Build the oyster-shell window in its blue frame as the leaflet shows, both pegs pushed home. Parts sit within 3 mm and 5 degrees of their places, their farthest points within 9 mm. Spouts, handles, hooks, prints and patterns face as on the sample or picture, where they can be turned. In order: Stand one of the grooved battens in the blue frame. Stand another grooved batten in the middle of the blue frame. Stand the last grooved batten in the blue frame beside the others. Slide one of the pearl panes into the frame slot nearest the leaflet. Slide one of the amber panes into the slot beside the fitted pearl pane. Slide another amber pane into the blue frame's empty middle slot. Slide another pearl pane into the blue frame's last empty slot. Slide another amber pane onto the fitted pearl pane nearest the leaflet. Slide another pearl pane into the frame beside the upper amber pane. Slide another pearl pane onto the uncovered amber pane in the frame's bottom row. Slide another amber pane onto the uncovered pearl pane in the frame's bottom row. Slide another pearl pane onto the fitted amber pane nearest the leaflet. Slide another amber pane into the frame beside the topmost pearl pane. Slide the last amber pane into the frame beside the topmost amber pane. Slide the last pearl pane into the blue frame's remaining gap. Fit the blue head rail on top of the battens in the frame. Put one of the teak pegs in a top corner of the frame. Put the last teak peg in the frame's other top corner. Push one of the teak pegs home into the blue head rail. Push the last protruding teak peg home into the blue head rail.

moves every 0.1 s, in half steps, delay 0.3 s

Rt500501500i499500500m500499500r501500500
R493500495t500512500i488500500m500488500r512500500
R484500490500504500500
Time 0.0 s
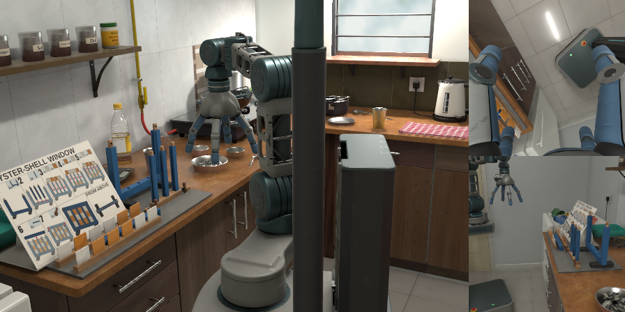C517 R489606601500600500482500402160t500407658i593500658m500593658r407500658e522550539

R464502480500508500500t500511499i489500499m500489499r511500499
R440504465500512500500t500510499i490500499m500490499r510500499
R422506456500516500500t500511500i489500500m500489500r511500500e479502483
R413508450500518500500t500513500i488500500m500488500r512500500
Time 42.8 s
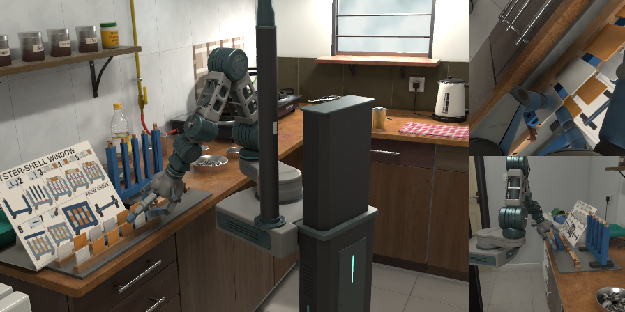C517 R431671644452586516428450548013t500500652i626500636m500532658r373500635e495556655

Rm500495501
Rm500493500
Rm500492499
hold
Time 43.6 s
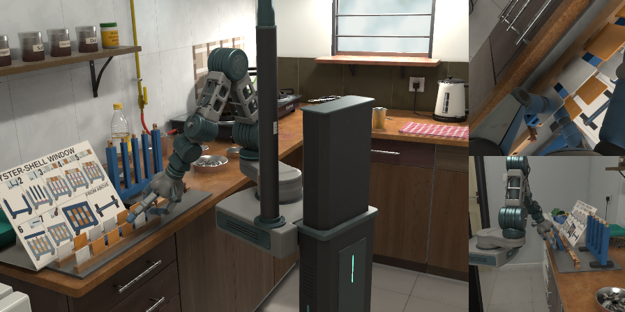C517 R431671644452586516428450548000t500506647i626500636m500522658r373500635e495556655

Rm500490497
Rm500490496
R500498500t500501499
R500488500
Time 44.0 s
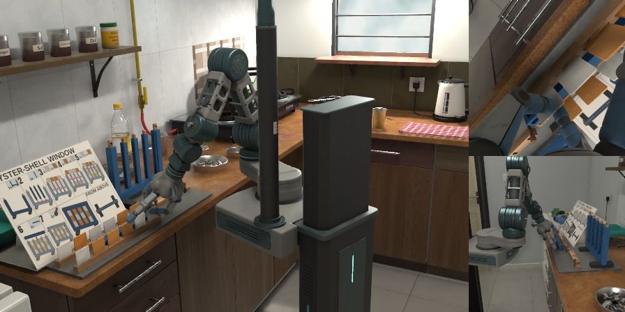C517 R431671644452586516428450548000t500505648i626500636m500520658r373500635e495556655

R500474500
R500452500
R498432502
R494416513
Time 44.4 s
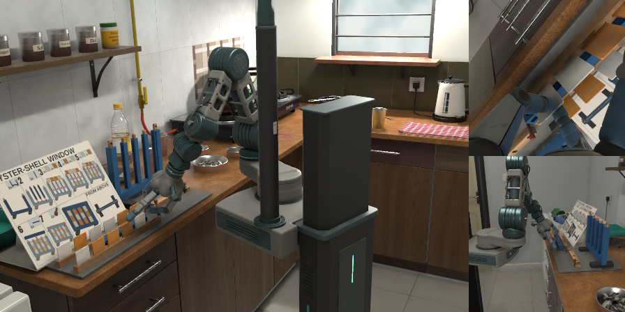C517 R431668644452586516427451548000t500505648i626500636m500520658r373500635e497555657

R486406527
R477410546
R468418562
R463424571
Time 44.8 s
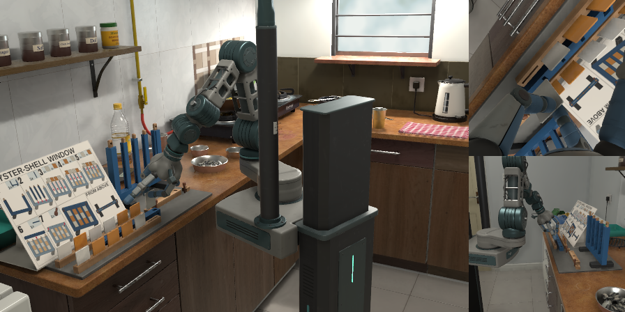C517 R430651646452586515427451548000t500505648i626500636m500520658r373500635e507551667

R463424573
R465424571
R465424571
R465424571
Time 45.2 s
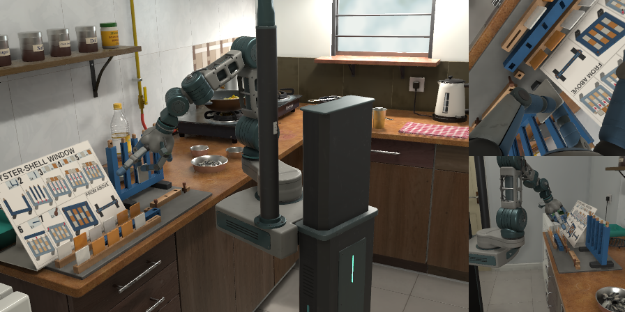C517 R422634660452586515427451548000t500505648i626500636m500520658r373500635e514550675

R463426569
R457434570
R449444569
R441466560
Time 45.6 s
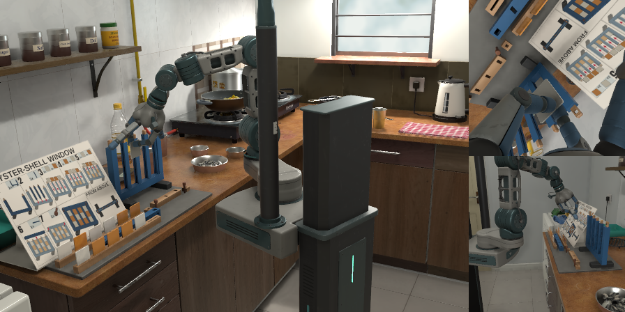C517 R415618675452586515427451548000t500505648i626500636m500520658r373500635e516550676

R439488549
R448500531500500502500
R467504520
R486502511
